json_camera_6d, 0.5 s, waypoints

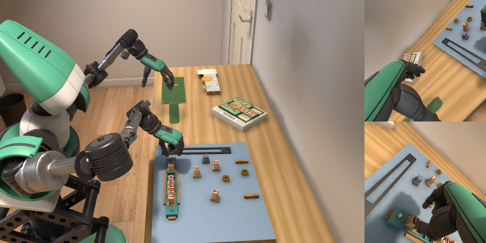R -34 118 1248, 5 84 55, 100 -6 0, 16, tips 15 25 124, 15 69 125, 6 43 72, -10 41 64, -22 39 58. L -106 -150 1408, 4 82 57, -98 -9 20, 96, tips 15 12 123, 21 -106 124, 4 -106 125, -13 -107 122, -28 -104 102. Base. Camera 899, -3 -82 -56
{"right": {"position": [-0.034, 0.118, 1.248], "rotation": [-0.035, -0.545, 0.837, 0.998, -0.059, 0.004], "gripper": 0.016, "thumb": [0.015, 0.025, 0.124], "index": [0.015, 0.069, 0.125], "middle": [0.006, 0.043, 0.072], "ring": [-0.010, 0.041, 0.064], "little": [-0.022, 0.039, 0.058]}, "left": {"position": [-0.106, -0.150, 1.408], "rotation": [-0.212, 0.563, -0.799, -0.976, -0.091, 0.196], "gripper": 0.096, "thumb": [0.015, 0.012, 0.123], "index": [0.021, -0.106, 0.124], "middle": [0.004, -0.106, 0.125], "ring": [-0.013, -0.107, 0.122], "little": [-0.028, -0.104, 0.102]}, "base": [0.000, 0.000, 0.000]}

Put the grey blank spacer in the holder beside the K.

{"right": {"position": [0.077, 0.093, 1.268], "rotation": [-0.149, -0.553, 0.820, 0.988, -0.112, 0.103], "gripper": 0.016, "thumb": [0.015, 0.025, 0.124], "index": [0.015, 0.069, 0.125], "middle": [0.006, 0.043, 0.074], "ring": [-0.010, 0.040, 0.066], "little": [-0.021, 0.039, 0.059]}, "left": {"position": [-0.106, -0.150, 1.408], "rotation": [-0.212, 0.562, -0.799, -0.976, -0.091, 0.195], "gripper": 0.096, "thumb": [0.015, 0.012, 0.123], "index": [0.021, -0.106, 0.124], "middle": [0.004, -0.106, 0.125], "ring": [-0.013, -0.107, 0.122], "little": [-0.028, -0.104, 0.102]}, "base": [0.000, 0.000, 0.000]}
